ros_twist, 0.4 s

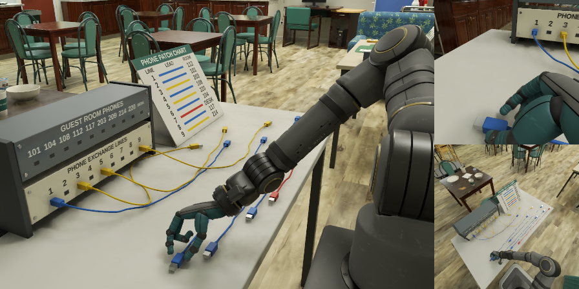R 421 -32 841, 6 67 -74, 100 -8 0, 14, tips 13 21 104, 13 58 105, 5 36 62. Base. Camera 116 480 1312, 37 -84 -39, -91 -41 0

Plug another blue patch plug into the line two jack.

twist: {linear: {x: 0.000, y: 0.001, z: -0.007}, angular: {x: 0.00, y: 0.00, z: 0.00}}
gripper: {position: 0.013}
thumb: {thumb_x: 0.000, thumb_y: 0.000, thumb_z: 0.000}
index: {index_x: 0.000, index_y: 0.000, index_z: 0.000}
middle: {middle_x: 0.000, middle_y: 0.000, middle_z: 0.000}
cmd_vel: {linear: {x: 0.000, y: 0.000}, angular: {z: 0.000}}
